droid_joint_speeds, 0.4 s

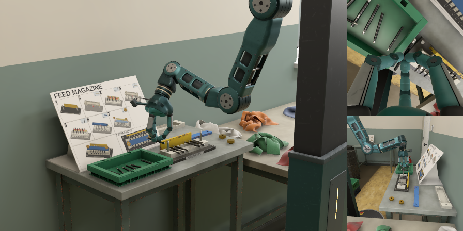R joints 0 15 95 43 -103 96, 480 76 100, 11 3 -99, 7 -100 -2, 4, tips 0 -12 151, 8 5 150, -8 5 150. Torso joints 836. Base. Camera -785 1507 707, 61 -74 -27, -77 -64 0

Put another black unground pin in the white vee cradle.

[0.57, -0.10, 0.24, -0.02, -0.25, -0.20, 1.00, 0.000, 0.000, 0.000, 0.000, 0.000, 0.000, 0.000, 0.000, 0.000, 0.000, 0.000, 0.000, 0.000]
